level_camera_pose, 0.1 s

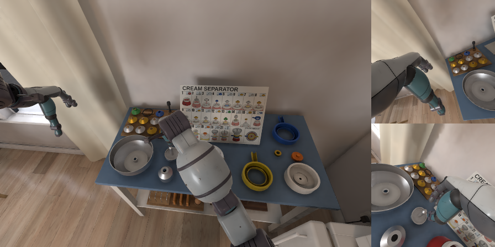R -114 660 471, -1 100 1, -27 -1 96, 29, tips 22 33 153, 34 82 155, 10 82 154. L -470 457 443, 0 100 0, 8 0 -100, 119, tips 22 14 152, 30 -130 154, 6 -130 154. Base. Camera 810, -4 76 65, 100 6 0
R472665368499600501473499596029t500500500i500500500m500500500 L382614361500600500508500400119t500500500i500500500m500500500 B500500500

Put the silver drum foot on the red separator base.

R472669368499600501474499597029t500499500m500501500
